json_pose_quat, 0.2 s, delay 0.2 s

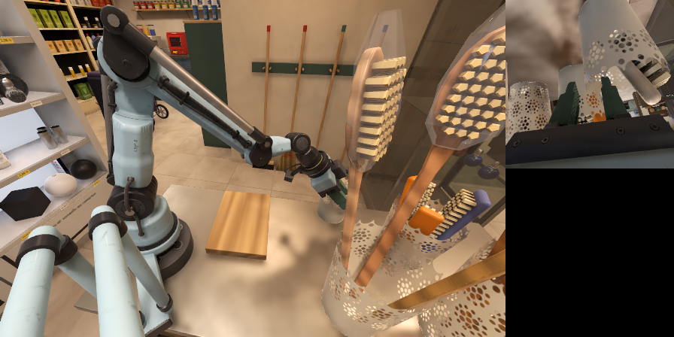R 453 -195 117, 52 -45 -73, 71 70 7, 35. Camera 48 -367 482, 44 68 -59, 84 -55 0
{"arm": {"position": [0.453, -0.195, 0.117], "rotation": [0.352, 0.368, 0.853, -0.110], "gripper": 0.035}}

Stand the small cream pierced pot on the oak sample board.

{"arm": {"position": [0.453, -0.194, 0.117], "rotation": [0.355, 0.368, 0.852, -0.111], "gripper": 0.000}}
